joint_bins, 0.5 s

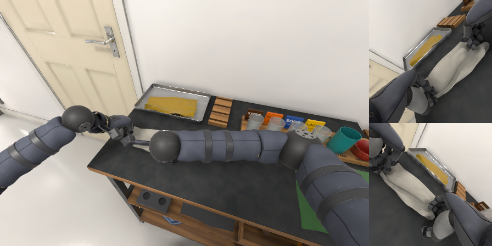R joints 71 4 -89 105 34 -101 97, 452 92 26, 1 0 -100, 100 -3 1, 44, tips 15 17 125, 21 76 125, 4 77 125, -13 77 122, -28 79 109. L joints 25 60 -29 118 53 -66 20, 501 275 23, 2 -1 -100, -93 36 -2, 0, tips 16 -32 123, 22 -46 124, 8 -46 125, -13 -47 122, -28 -49 110. Torso joints 609. Base. Head 7 46. Camera 130 10 522, 69 8 -72, 12 -99 0

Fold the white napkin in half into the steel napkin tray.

132 128 134 121 132 129 121 117 128 128 128 128 128 128 128 128 128 128 128 128 128 128 128 128 128 128 128 128 128 128 0 128 128 128 128 128 128 128 128 128 128 128 128 128 128 128 128 128 128 128 128 128
